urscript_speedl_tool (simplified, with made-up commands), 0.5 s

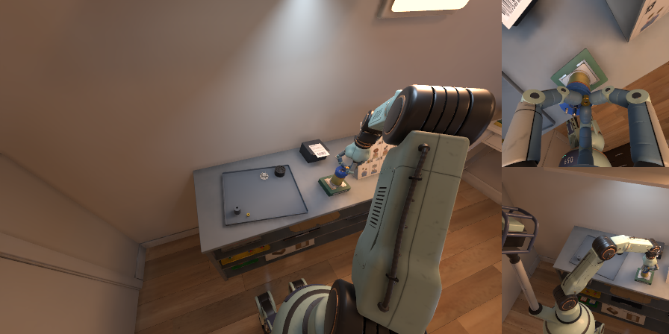R 445 585 513, 1 100 1, 64 0 -77, 13, tips 0 -14 131, 13 7 131, -12 7 131. Base. Camera 1515, 0 74 67, 100 0 0

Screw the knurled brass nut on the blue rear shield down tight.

speedl(in_tool([0.001, 0.001, 0.001, -0.01, -0.01, -1.23]), a=5)
rq_move(233)
set_thumb([0.000, 0.000, 0.000])
set_index([0.000, 0.000, 0.000])
set_middle([0.000, 0.000, 0.000])
set_base([0.000, 0.000, 0.000])
